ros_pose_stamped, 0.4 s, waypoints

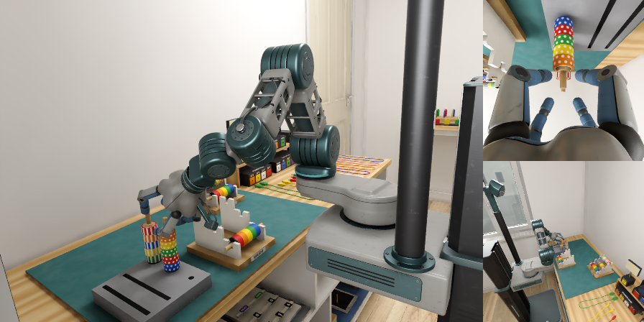R 452 342 972, 77 0 -64, 45 71 54, 63, tips 0 -41 157, 42 0 157, 0 41 157, -41 0 157. Base. Camera -181 799 1294, 61 -75 -26, -78 -62 -7
pose: {position: {x: 0.4519, y: 0.3416, z: 0.9721}, orientation: {x: 0.344, y: 0.839, z: 0.159, w: 0.391}}
gripper: {position: 0.0630}
thumb: {thumb_x: 0.0000, thumb_y: -0.0411, thumb_z: 0.1571}
index: {index_x: 0.0415, index_y: 0.0000, index_z: 0.1571}
middle: {middle_x: 0.0000, middle_y: 0.0409, middle_z: 0.1573}
ring: {ring_x: -0.0409, ring_y: 0.0000, ring_z: 0.1572}
base: {forward: 0.0000, left: 0.0000, turn_left: 0.000}

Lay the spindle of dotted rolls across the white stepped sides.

pose: {position: {x: 0.4512, y: 0.3413, z: 0.9736}, orientation: {x: 0.345, y: 0.838, z: 0.159, w: 0.391}}
gripper: {position: 0.0258}
thumb: {thumb_x: 0.0000, thumb_y: -0.0216, thumb_z: 0.1571}
index: {index_x: 0.0225, index_y: 0.0000, index_z: 0.1571}
middle: {middle_x: 0.0000, middle_y: 0.0206, middle_z: 0.1573}
ring: {ring_x: -0.0218, ring_y: 0.0000, ring_z: 0.1572}
base: {forward: 0.0002, left: 0.0000, turn_left: 0.000}
